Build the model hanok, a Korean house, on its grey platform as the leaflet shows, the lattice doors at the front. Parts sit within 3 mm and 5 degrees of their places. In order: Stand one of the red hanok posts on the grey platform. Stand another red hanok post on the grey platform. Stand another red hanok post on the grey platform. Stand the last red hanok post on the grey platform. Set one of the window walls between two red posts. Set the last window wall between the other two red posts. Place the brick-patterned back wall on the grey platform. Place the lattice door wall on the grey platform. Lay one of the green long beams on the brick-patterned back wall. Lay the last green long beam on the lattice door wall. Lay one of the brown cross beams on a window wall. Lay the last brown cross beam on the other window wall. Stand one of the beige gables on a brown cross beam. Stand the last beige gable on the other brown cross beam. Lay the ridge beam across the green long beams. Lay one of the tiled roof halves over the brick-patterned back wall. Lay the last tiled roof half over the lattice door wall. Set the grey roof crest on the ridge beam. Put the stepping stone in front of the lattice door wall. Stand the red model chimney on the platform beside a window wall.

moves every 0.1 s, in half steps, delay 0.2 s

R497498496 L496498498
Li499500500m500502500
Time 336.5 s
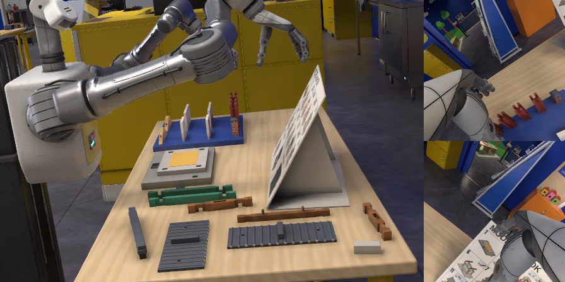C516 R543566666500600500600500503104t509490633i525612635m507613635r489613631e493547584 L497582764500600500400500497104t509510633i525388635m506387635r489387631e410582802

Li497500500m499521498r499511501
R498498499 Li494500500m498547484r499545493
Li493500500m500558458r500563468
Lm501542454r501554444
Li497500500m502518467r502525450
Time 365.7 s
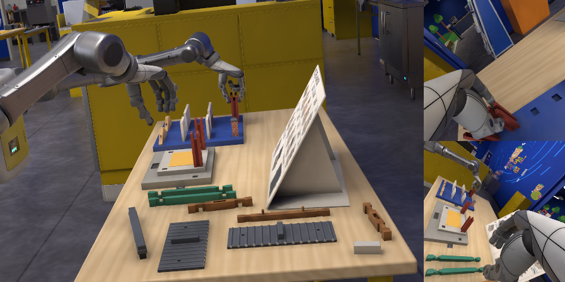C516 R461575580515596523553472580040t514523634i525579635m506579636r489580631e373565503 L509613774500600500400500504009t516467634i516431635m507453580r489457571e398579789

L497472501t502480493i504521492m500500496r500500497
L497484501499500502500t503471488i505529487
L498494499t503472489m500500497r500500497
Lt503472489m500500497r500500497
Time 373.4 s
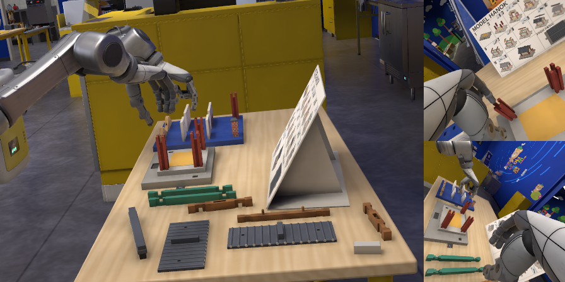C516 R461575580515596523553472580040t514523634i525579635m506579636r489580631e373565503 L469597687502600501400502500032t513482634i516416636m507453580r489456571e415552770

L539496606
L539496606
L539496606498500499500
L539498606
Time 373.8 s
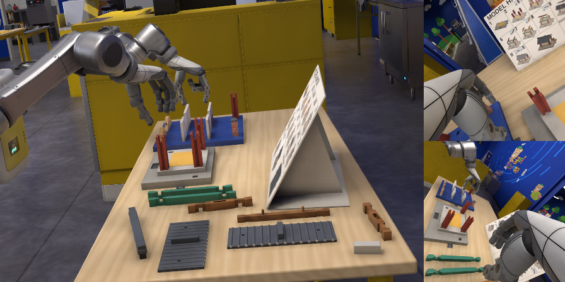C516 R461575580515596523553472580040t514523634i525579635m506579636r489580631e373565503 L478596710502600501400502502032t513482634i516416636m507453580r489456571e403552783

L539498606500500500500
L539498606e473498517
L539496606e477494513
L539496606500502500500
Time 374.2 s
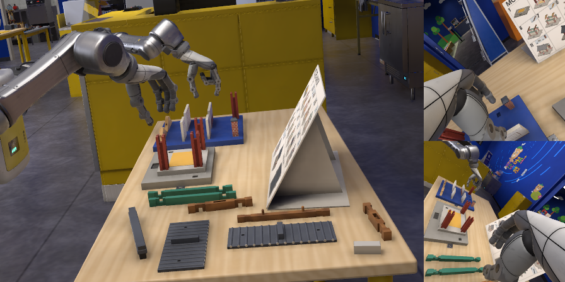C516 R461575580515596523553472580040t514523634i525579635m506579636r489580631e373565503 L487596732501600500400501502032t513482634i516416636m507453580r489456571e394553790

L539496606
L537498605
L537498605
L540496605501500498500
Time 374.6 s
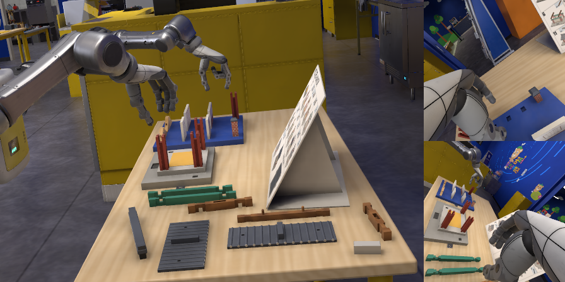C516 R461575580515596523553472580040t514523634i525579635m506579636r489580631e373565503 L496596755500600500400500503032t513482634i516416636m507453580r489456571e390553793

L538498604
L537504601500500500500
L535510593e534508477
L523520559e524512483
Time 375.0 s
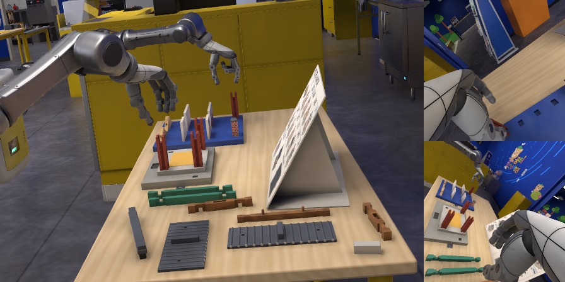C516 R461575580515596523553472580040t514523634i525579635m506579636r489580631e373565503 L505596778500600499400500504032t513482634i516416636m507453580r489456571e392555792

L509526525e513516493
L501520507503500499500
hold
hold
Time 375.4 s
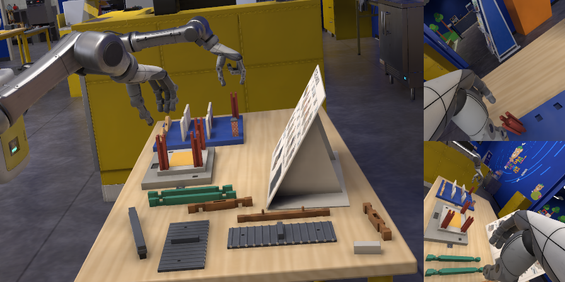C516 R461575580515596523553472580040t514523634i525579635m506579636r489580631e373565503 L509601789499600499400499504032t513482634i516416636m507453580r489456571e396557789

hold
L499512497t500498500i500503500
L497526496t501495500i501506500
L497546496i501506500
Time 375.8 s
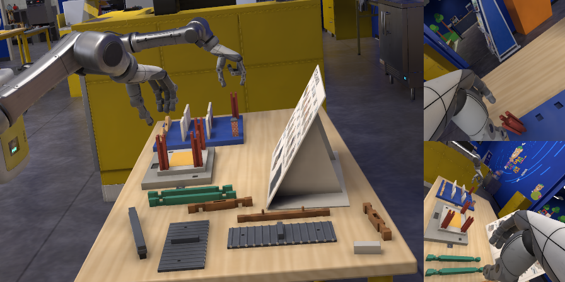C516 R461575580515596523553472580040t514523634i525579635m506579636r489580631e373565503 L510601789500600500400500504032t513482634i516416636m507453580r489456571e396558789

L498556499t501495500i500506500
L498550499t501495500i500506500
L498536499i500506500
L496518500t501495500i500507500
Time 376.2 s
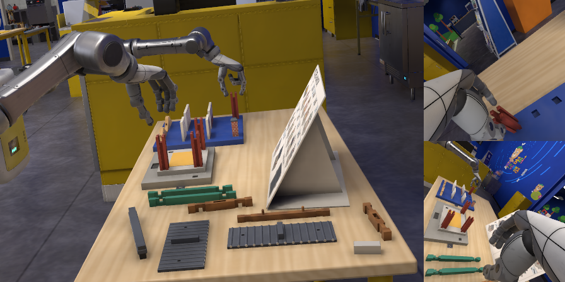C516 R461575580515596523553472580040t514523634i525579635m506579636r489580631e373565503 L510612788500600500400500504022t514477634i516423636m507453580r489456571e396562790

Lt501495500i500506500
L498496499t501495500i500507500
Lt501495500i501507500
Lt501495500i501507500
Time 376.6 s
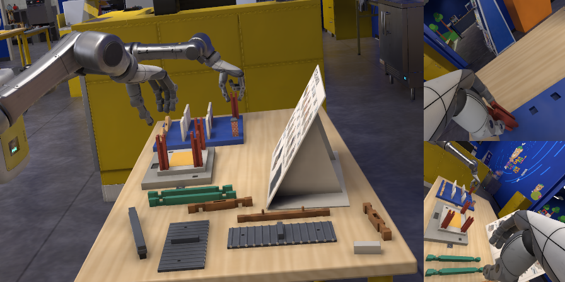C516 R461575580515596523553472580040t514523634i525579635m506579636r489580631e373565503 L509615788500600500400500504013t515471635i517431636m507453580r489456571e396564790

Lt501495499i501507498
Lt502483494i503517493m500500498r500500498
Lt503472489i505527487m500500496r500500497
L497490501t503468487i505529486r500500497
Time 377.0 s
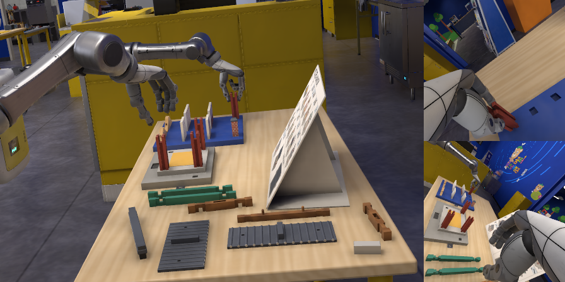C516 R461575580515596523553472580040t514523634i525579635m506579636r489580631e373565503 L510615788500600500400500504009t515469635i517435636m507453580r489456571e396564790

L497480501t503470488i505529486m500500497r500500497
L498470499t503471488m500500497r500500497
L498464499t503471489m500500497r500500497
L498466499t503471489m500500497r500499497
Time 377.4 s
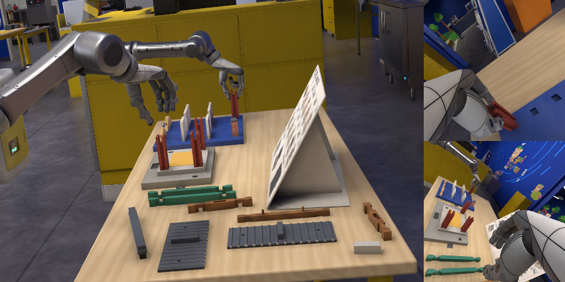C516 R461575580515596523553472580040t514523634i525579635m506579636r489580631e373565503 L510613788500600500400500504005t516466634i518437635m507452576r489456567e396563790

L498474499t503472489m500500497r500499497
L498484499t503471489m500500497r500499497
Lt503471489m500500497r500499497
Lt503471489m500500497
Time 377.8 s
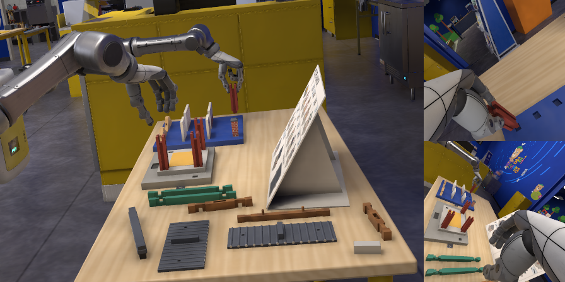C516 R461575580515596523553472580040t514523634i525579635m506579636r489580631e373565503 L510607788500600500400500504005t516466634i518437635m507452572r489455563e396561790

Lt503471489m500499498r500499499
Lt503471489m500499498r500499499 B499499500
Lt503471489 B492494500
Lt504471489 B482485500
Lt504471489 B474478500
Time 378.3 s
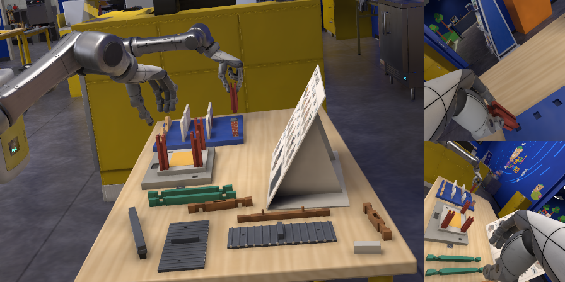C516 R461575580515596523553472580040t514523634i525579635m506579636r489580631e373565503 L510607788500600500400500504005t516466634i518437635m507451568r489454560e396561789

Lt504471489 B473478500
Lt504471489 B480484500
Lt504471489
Lt504471488
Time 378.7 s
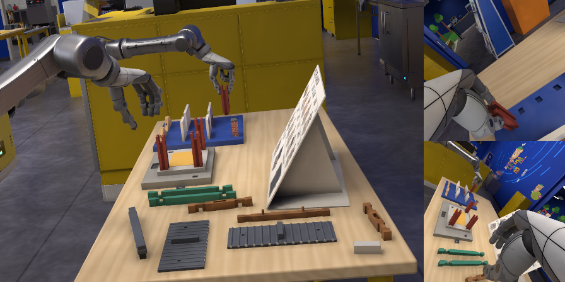C516 R451575571515596523553472580040t514523634i525579635m506579636r489580631e363565495 L500606780500600500400500504005t516466634i518437635m507451567r489454560e387561782

Lt504471488
Lt504471489
Lt504471489
Lt504471489
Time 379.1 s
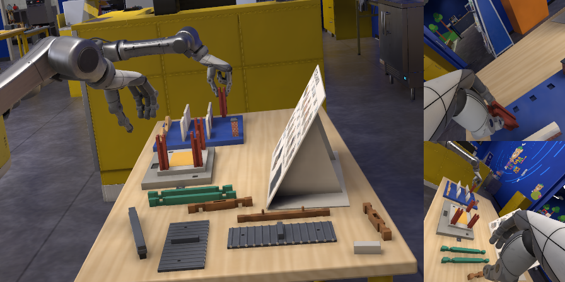C516 R451576571515596523553473580040t514523634i525579635m506579636r489580631e363566494 L499608779499600500400499504005t516466634i518437635m507451567r489454560e385561780

Lt504471488
Lt504471488
hold
hold
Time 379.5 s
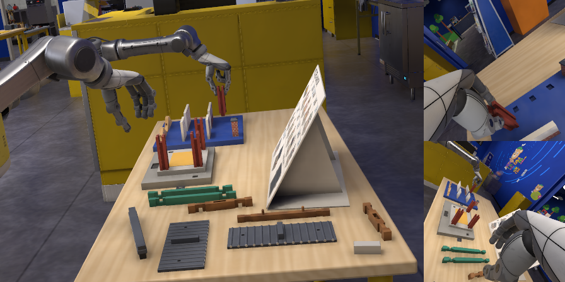C516 R450575570515596523553472580040t514523634i525579635m506579636r489580631e362565493 L498606778500600500400500504005t516466634i518437635m507451567r489454560e385561780

L494482495
L490464484
L483442464
L472430445500498500500
